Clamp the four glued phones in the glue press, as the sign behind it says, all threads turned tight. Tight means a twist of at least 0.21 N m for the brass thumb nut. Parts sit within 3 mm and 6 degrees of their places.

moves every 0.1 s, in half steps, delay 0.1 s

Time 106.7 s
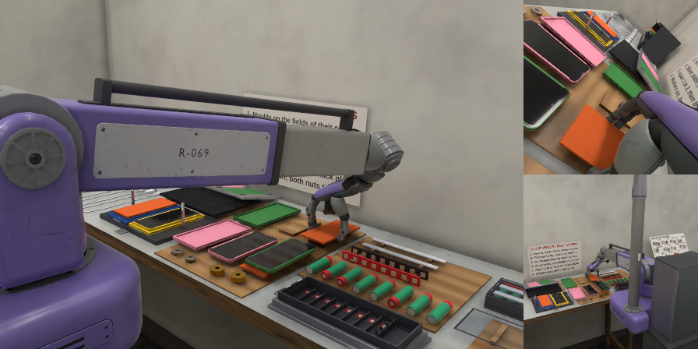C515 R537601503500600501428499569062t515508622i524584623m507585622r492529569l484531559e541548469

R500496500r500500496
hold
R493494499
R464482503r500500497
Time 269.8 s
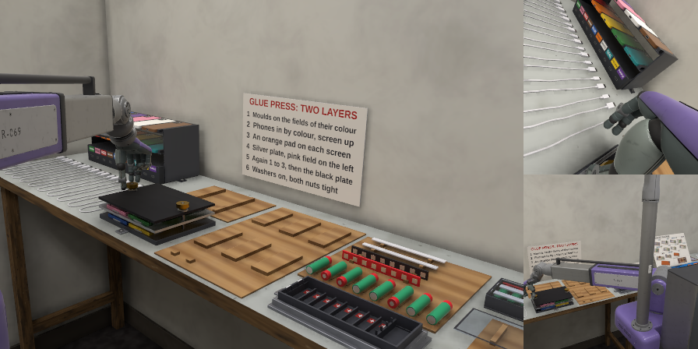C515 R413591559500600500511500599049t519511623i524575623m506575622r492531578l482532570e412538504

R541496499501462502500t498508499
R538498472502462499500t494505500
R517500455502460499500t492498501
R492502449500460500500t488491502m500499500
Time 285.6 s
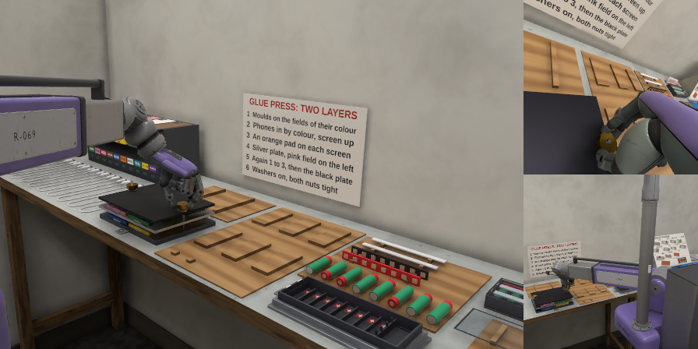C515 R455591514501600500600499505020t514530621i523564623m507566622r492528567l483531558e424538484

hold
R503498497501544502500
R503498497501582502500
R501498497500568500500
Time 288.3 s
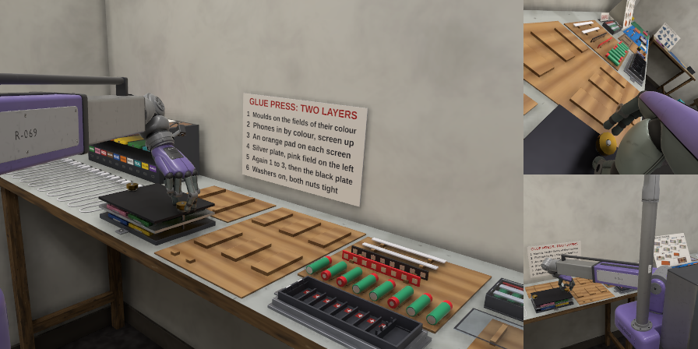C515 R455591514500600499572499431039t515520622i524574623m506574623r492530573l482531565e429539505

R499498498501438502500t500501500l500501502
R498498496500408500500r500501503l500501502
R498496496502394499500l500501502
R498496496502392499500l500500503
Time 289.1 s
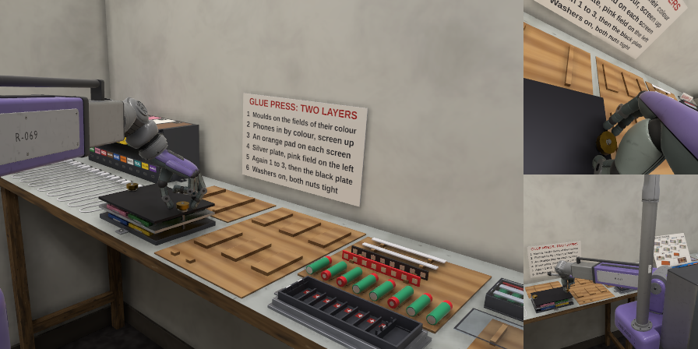C515 R455591514500600499594501533037t515521622i524574623m506574623r492531578l482532570e426538477

R500498496503394501500
R501496497503416501500
R504496498504454500500
hold
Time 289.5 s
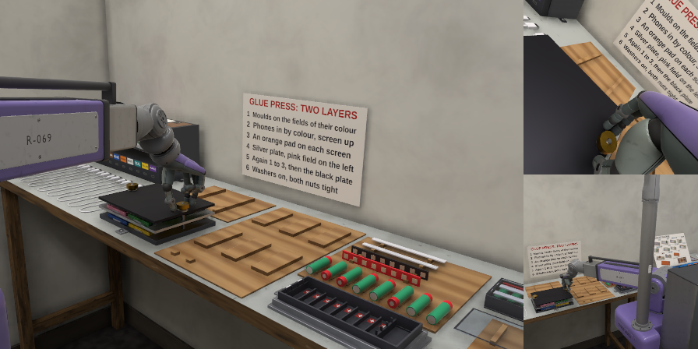C515 R455591513501600499552501585037t515521622i524574623m506574623r492531578l482532570e436538464

hold
hold
hold
hold
R498500496
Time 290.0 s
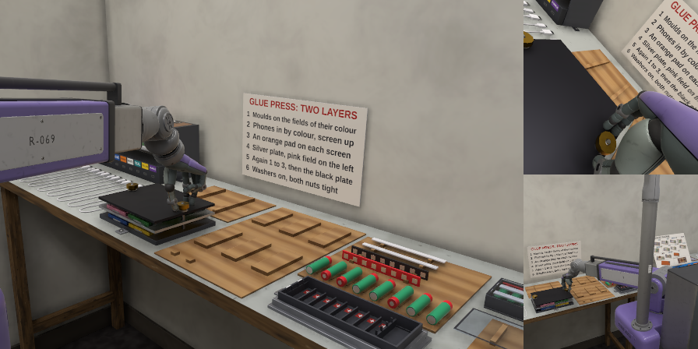C515 R455591514500600500546499589037t515521622i524574623m506574623r492531578l482532570e438538463

hold
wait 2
Rt500501500i500498500m500498500
Rt500503500
Rt501511498i500494500m500494499r500499498l501500498
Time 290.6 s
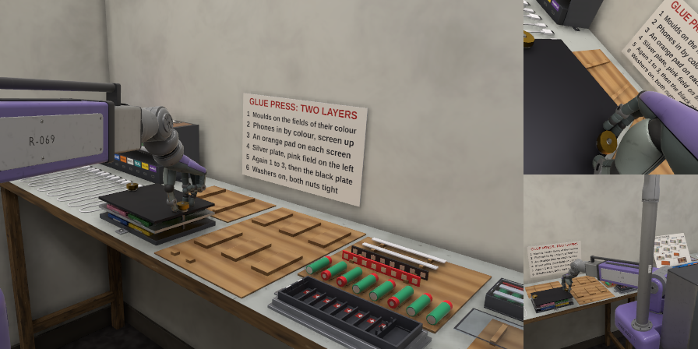C515 R455591513500600500546500589036t515522622i524573623m506573623r492531578l482532570e438538463

Rt500502500i500499500m500499500r499500500l501500500
Rt500506499i500495499m500496499r500500499l501500500
Rt501515495i499491498m499491497r500499497l501499498
Rt503527489i498484497m499485495r500499496l501499496
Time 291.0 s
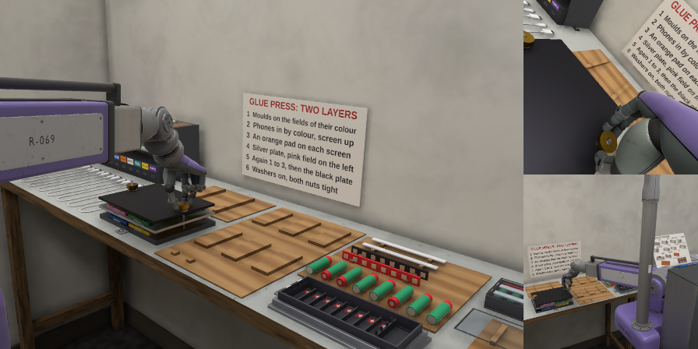C515 R455591513500600500546500589025t515528621i524568623m506569622r492531577l482532570e438538463

Rt504530486i498483496m499484494r500499496l502499496
R502498499500506500500t503530486i498483495m500484494r500499496l502500496
R502498499498538501500t503531486i498483495m500484494r500499496l502500496
R501498497498574501500t501524491i498487497m500488496r500499496l501499496
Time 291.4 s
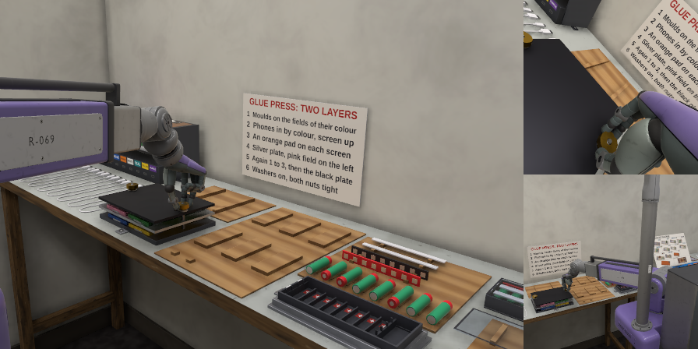C515 R455591514500600500549500587020t517530621i524565623m506566622r492530573l483531564e437538463

R501498497499596498500t500521492i498489497m499488496r500499496l500499496
R504498498499600498500t502522491m499486495r500499496
R504500498500602500500t503525489i498486496m499484494r500499496l500500498
R503498497500596500500t504529487i498485496m499483493r500499496l500501498
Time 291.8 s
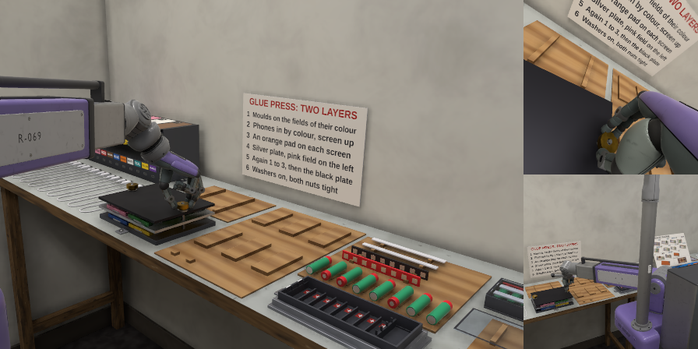C515 R454591514500600500592500540020t515530621i524564622m506567623r492528569l483530559e427538472

R502498495499564498500t504531485m499483492r500500496
hold
hold
hold
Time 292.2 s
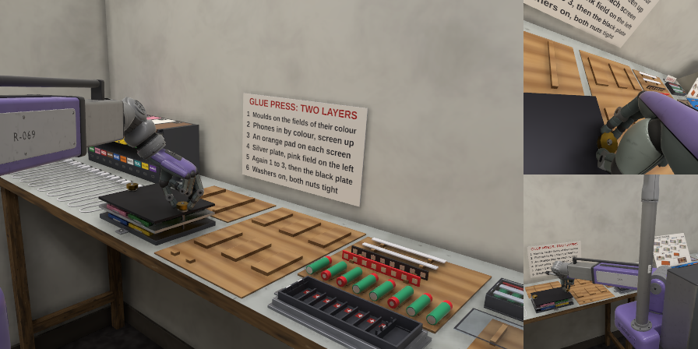C515 R455591514501600500600499504020t515531621i524564623m506566622r492528565l483531557e423538484

R502498495499544503500
R502498495499582503500r500501498l501500500
R503498497498568501500
R502498495500530500500
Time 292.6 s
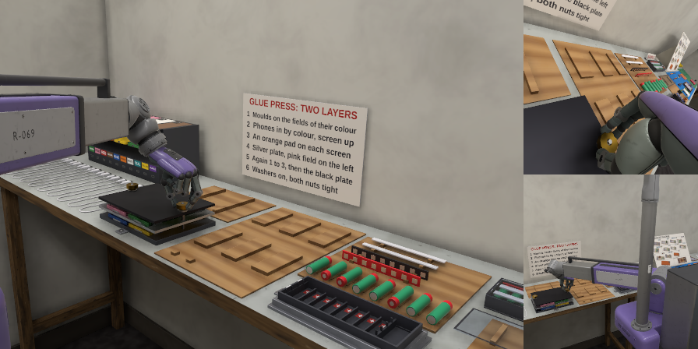C515 R455591514500600500596500471019t515530621i524563623m506566622r492528565l483531557e424538491

hold
hold
R499498494498500501500
hold
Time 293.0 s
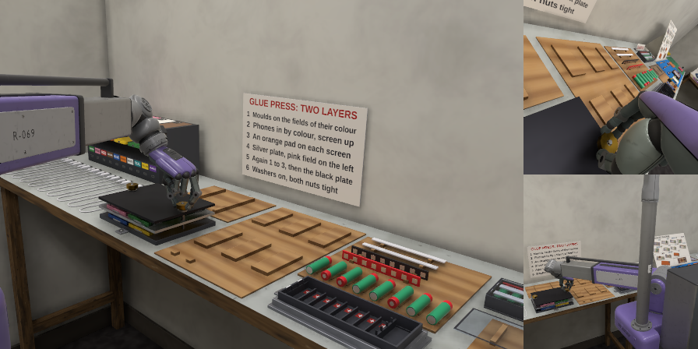C515 R455591514501600500594500465019t514530621i524563622m506566622r492529564l483531556e424538495

hold
R501498493501544502500
R502498495501582502500t506531485
R502498495498570501500
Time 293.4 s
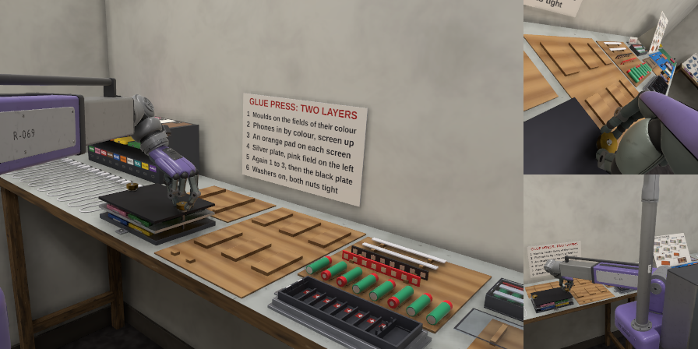C515 R455591514500600500586500449019t515530621i524563623m506566622r492529564l483531556e425538497

hold
hold
hold
Rt503517494i498493498m500492497
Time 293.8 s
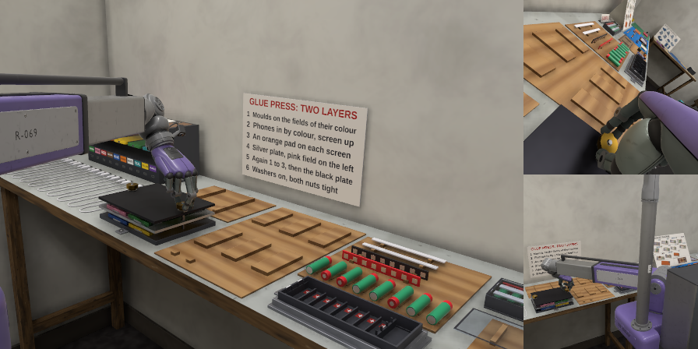C515 R455591514501600499573499431019t515530621i524563622m506566622r492529564l483531556e428539506

R499498494501500502500t499500500i500499500m500501500r500500501
Rt500499500i500501500r500500501
Rm500501500r500500499
Rt500501499i500501500m500501500r500500499
Rt500501499i500501500m500502500
Rt499497499i500505500m500505500r499500500l500500501
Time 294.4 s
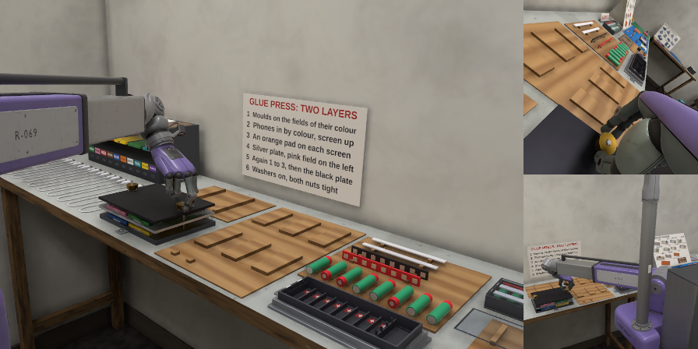C515 R455591514500600500573499431025t515527621i525565623m506568622r493529565l484531557e429539505

Rt499493500i499509500m500507500r500500504l499500506
R499498498t499493500i499507500m500505500r499502509l500499507
Rt500497501m500502501l499501507
R499498498500478500500r499501506l500501504
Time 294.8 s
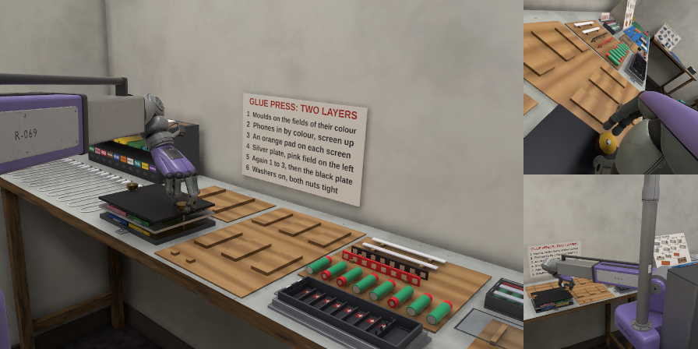C515 R455591514500600500573500431038t514521621i524573623m506574622r492530572l483530562e429539505

R499498498500440500500r500501503
R499498498500408500500t500501500r500501503l500501506
R498498496500394500500r500501503
R498498496502392499500
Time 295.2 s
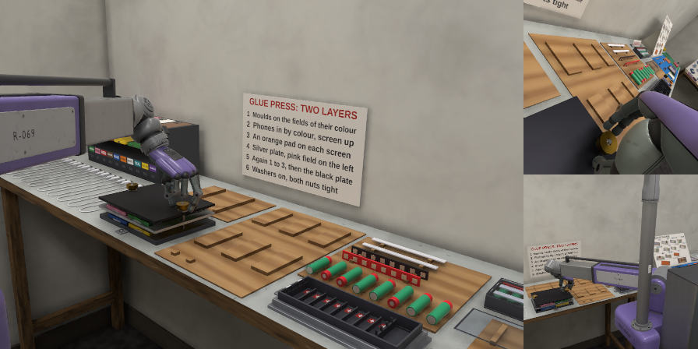C515 R455591514500600499595500469038t515521622i524573623m506574623r492531577l482532568e425539497

R498498496503394501500
R500496496503392501500
R500498496502394499500
R500498496502394499500
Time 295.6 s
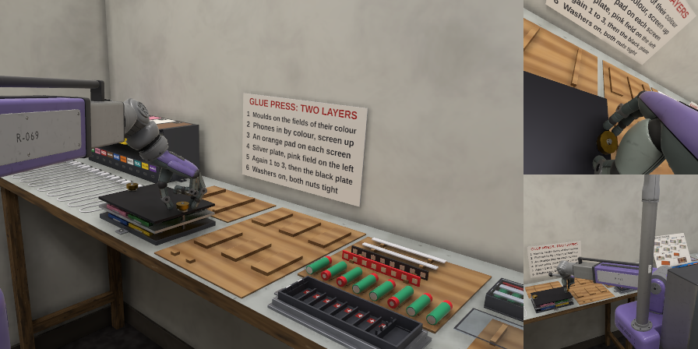C515 R455591514500600499591501542038t515521622i524573623m506574623r491531579l482532570e426538477

R500498496503392501500
R501496497503416501500
R504496498504456500500
R502498499503486501500
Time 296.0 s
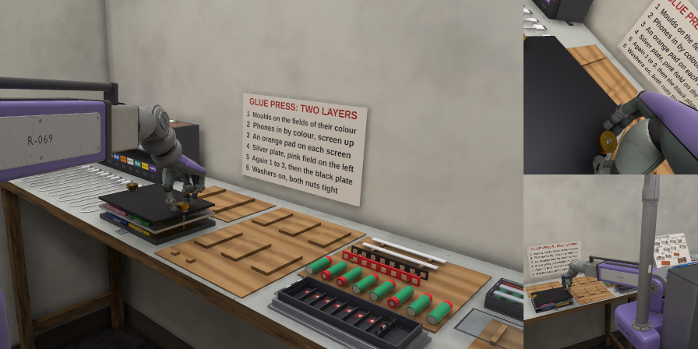C515 R455591513501600499549500587038t515521622i524573623m506574623r491531579l482532570e436538464

R501498497
hold
Rt500502500m500497499
Rt500501500i500501500m500498499
Rt501509499i500497500m500495499r500499498l500500499
Rt500501500i500500501m500499500r500500499l500501501
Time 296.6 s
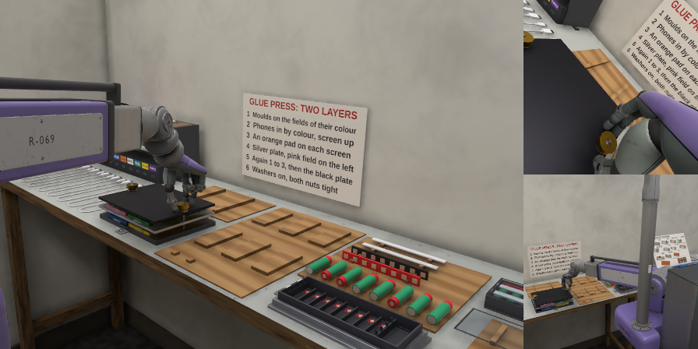C515 R455591513500600500546500589036t515522622i524573623m506572623r491531579l482532570e438538463

Rt500501500i500501500
Rt500498501i500499500
Rt500500501i500494499m500499500l500500501
Rt500504500i500494500m500496500
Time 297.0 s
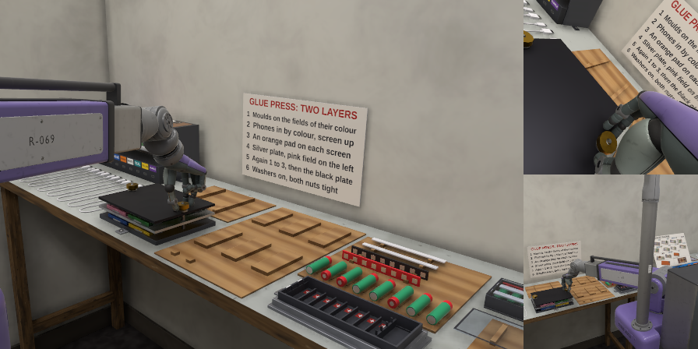C515 R455591513500600500546500589032t515525622i524573623m506571622r491532578l482533570e438538463

Rt500506500i500495500
Ri500496500m500496500
Rt500500499i500495500m500496501
Rt501508497m500497499l501500500
